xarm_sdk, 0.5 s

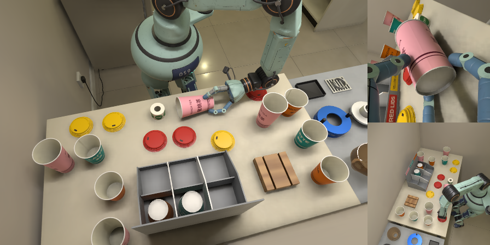R 262 -33 37, -30 -91 -29, 10 27 -96, 62, tips 0 -38 147, 35 20 147, -33 19 147. Base. Camera 637 -426 823, -39 28 -88, 58 82 0
arm.set_servo_cartesian([261.6, -32.8, 37.2, -106.8, 0.4, 161.5])
arm.set_gripper_position(370)
arm.move_thumb(0.0, -37.9, 147.1)
arm.move_index(35.0, 20.0, 146.8)
arm.move_middle(-33.3, 19.3, 147.2)
base.move(0.0, 0.0, 0.0)

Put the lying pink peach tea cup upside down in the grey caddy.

arm.set_servo_cartesian([275.3, -36.8, 77.3, -110.1, -0.8, 161.6])
arm.set_gripper_position(259)
arm.move_thumb(0.0, -30.7, 145.1)
arm.move_index(24.9, 14.5, 144.6)
arm.move_middle(-24.3, 14.9, 144.3)
base.move(-0.1, 0.0, 0.0)
